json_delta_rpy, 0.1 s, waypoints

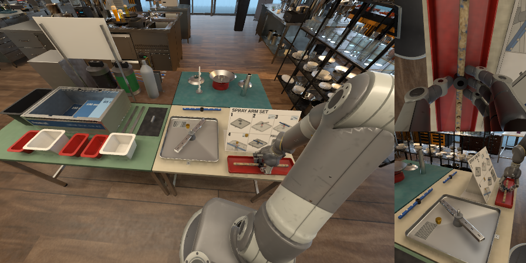R 474 -96 25, 8 2 -100, 96 26 9, 30, tips 0 -28 176, 30 18 177, 0 26 179, -30 18 177. Base. Camera 13 179 789, 60 19 -78, 30 -95 0

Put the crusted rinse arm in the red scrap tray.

{"arm": {"position": {"x": -0.1, "y": 0.5, "z": 10.5}, "grip": 0.26, "thumb": {"thumb_x": 0.0, "thumb_y": -8.5, "thumb_z": 0.0}, "index": {"index_x": 0.0, "index_y": 10.6, "index_z": 0.6}, "middle": {"middle_x": 0.0, "middle_y": 7.5, "middle_z": 0.0}, "ring": {"ring_x": 0.0, "ring_y": 10.6, "ring_z": 0.5}}}
